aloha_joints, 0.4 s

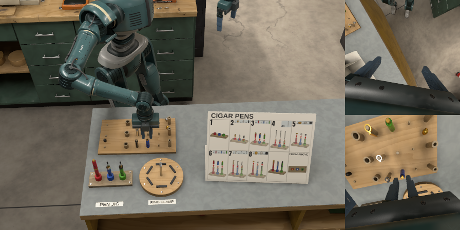R joints 82 70 -100 98 -95 73 -98, 433 -394 87, 0 0 -100, 80 60 0, 20. L joints 120 32 -101 87 -65 97 -126, 479 149 375, 0 0 -100, 0 100 0, 110. Torso joints 492. Base. Camera 1190 -1234 1441, -40 54 -74, 81 58 -1
[2.097, 0.561, -1.770, 1.515, -1.134, 1.684, -2.206, 1.00, 1.428, 1.221, -1.746, 1.704, -1.664, 1.274, -1.709, 0.19, 0.492, 0.000, 0.000, 0.000]

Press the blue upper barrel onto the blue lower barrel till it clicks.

[2.097, 0.562, -1.770, 1.515, -1.134, 1.684, -2.206, 1.00, 1.392, 1.203, -1.756, 1.679, -1.679, 1.232, -1.711, 0.19, 0.492, 0.000, 0.000, 0.000]
